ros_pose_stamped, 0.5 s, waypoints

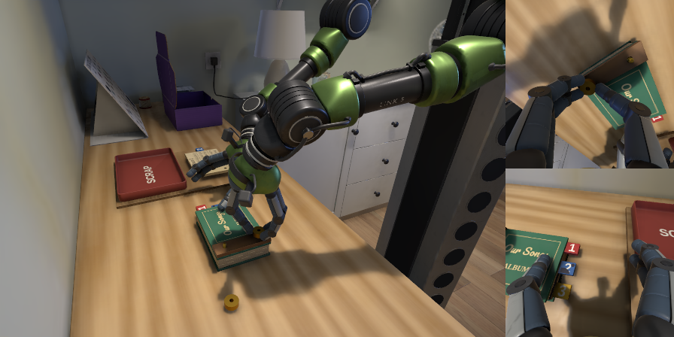R 545 40 52, 76 34 -56, 46 -88 9, 119, tips 0 -69 146, 12 68 147, -12 68 147. L 458 207 62, -7 3 -100, 90 -42 -7, 14, tips 0 16 145, 12 -16 146, -12 -15 146. Base. Camera 543 636 423, -15 -87 -47, -99 16 2
right_pose: {position: {x: 0.5448, y: 0.0397, z: 0.0525}, orientation: {x: -0.852, y: -0.230, z: -0.465, w: 0.073}}
right_gripper: {position: 0.1194}
right_thumb: {thumb_x: 0.0000, thumb_y: -0.0689, thumb_z: 0.1459}
right_index: {index_x: 0.0115, index_y: 0.0676, index_z: 0.1466}
right_middle: {middle_x: -0.0115, middle_y: 0.0676, middle_z: 0.1466}
left_pose: {position: {x: 0.4581, y: 0.2071, z: 0.0619}, orientation: {x: -0.842, y: -0.538, z: 0.022, w: 0.030}}
left_gripper: {position: 0.0141}
left_thumb: {thumb_x: 0.0000, thumb_y: 0.0158, thumb_z: 0.1446}
left_index: {index_x: 0.0115, index_y: -0.0155, index_z: 0.1459}
left_middle: {middle_x: -0.0115, middle_y: -0.0154, middle_z: 0.1460}
base: {forward: 0.0000, left: 0.0000, turn_left: 0.000}

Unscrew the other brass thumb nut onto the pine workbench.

right_pose: {position: {x: 0.5425, y: 0.0375, z: 0.0426}, orientation: {x: -0.852, y: -0.242, z: -0.462, w: 0.050}}
right_gripper: {position: 0.1165}
right_thumb: {thumb_x: 0.0000, thumb_y: -0.0659, thumb_z: 0.1459}
right_index: {index_x: 0.0115, index_y: 0.0677, index_z: 0.1465}
right_middle: {middle_x: -0.0115, middle_y: 0.0677, middle_z: 0.1465}
left_pose: {position: {x: 0.4566, y: 0.2062, z: 0.0652}, orientation: {x: -0.997, y: -0.061, z: 0.005, w: 0.037}}
left_gripper: {position: 0.0288}
left_thumb: {thumb_x: 0.0000, thumb_y: 0.0247, thumb_z: 0.1449}
left_index: {index_x: 0.0115, index_y: -0.0216, index_z: 0.1461}
left_middle: {middle_x: -0.0115, middle_y: -0.0226, middle_z: 0.1463}
base: {forward: 0.0001, left: -0.0001, turn_left: 0.000}
